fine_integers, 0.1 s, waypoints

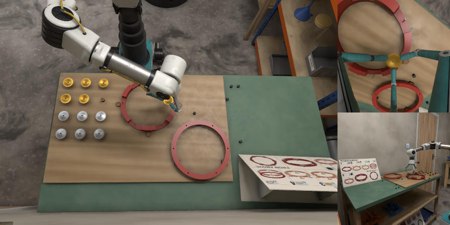R 505 201 49, -1 0 -100, -1 100 0, 36, tips 0 -23 166, 22 12 167, -22 12 167. Base. Camera 898 151 1020, -33 5 -94, 0 100 6
50513,20140,4928,121,-31326,44,3582,0,-2330,16649,2172,1198,16707,-2163,1219,16746,0,0,0

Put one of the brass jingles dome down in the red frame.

50605,23503,4814,-4,-31396,-38,2162,0,-2081,16518,1723,1006,16509,-1665,938,16532,-1,-1,1
